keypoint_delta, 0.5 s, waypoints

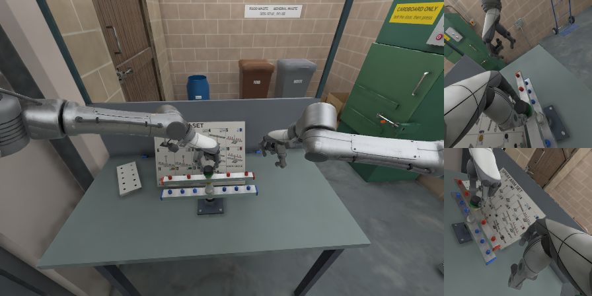R 173 427 495, -1 100 1, -52 -1 85, 29, tips 15 19 122, 17 81 123, 7 47 80, -11 43 71. L -49 460 491, -1 100 1, -98 0 -21, 16, tips 15 -27 134, 16 -70 135, 7 -48 68, -12 -47 60. Base. Head -4 37. Camera 669, 0 60 80, 100 0 0

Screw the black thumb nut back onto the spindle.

R500500501502501496497501503t500500500i500499500m500500500r500500500 L498500500516500513485500482t501476493i504524491m500500500r500500500 B500500500
